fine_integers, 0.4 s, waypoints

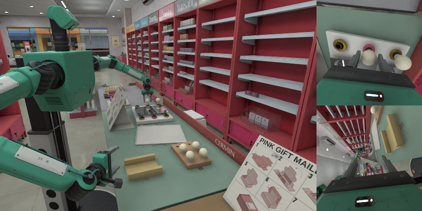R 412 -349 183, 22 96 -16, 0 -16 -99, 74. L 384 782 90, 0 -1 -100, 95 31 0, 54. Base. Camera 646 -1005 618, -8 95 -30, 100 8 -2
41229,-34931,18304,-17284,1560,-1925,7421,38385,78211,8977,18467,25363,-78,5367,0,0,0

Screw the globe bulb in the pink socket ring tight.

41227,-34943,18300,-17261,1562,-1921,7421,38344,78184,8895,10440,29603,-59,4867,-11,6,-4
